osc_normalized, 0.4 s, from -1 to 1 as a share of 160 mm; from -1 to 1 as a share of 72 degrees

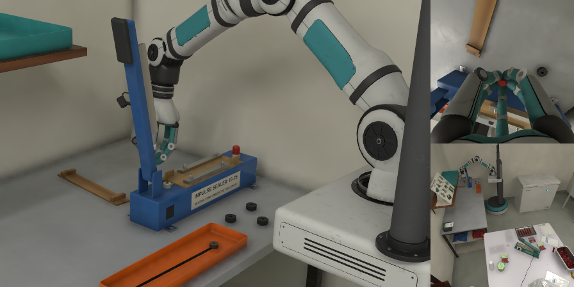R 698 -28 888, 0 16 -99, -54 -83 -13, 14, tips 0 -14 146, 14 -5 147, 9 13 146, -9 12 147, -13 -4 146. Base. Camera -454 1107 1498, 61 -72 -33, -75 -66 5

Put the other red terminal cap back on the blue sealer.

[-0.510, 0.305, 0.212, -0.001, 0.003, 0.007, 1.00, 0.000, 0.000, 0.000, 0.000, 0.000, 0.000, 0.000, 0.000, 0.000, 0.000, 0.000, 0.000, 0.000, 0.000, 0.000, 0.000, 0.000, 0.000]
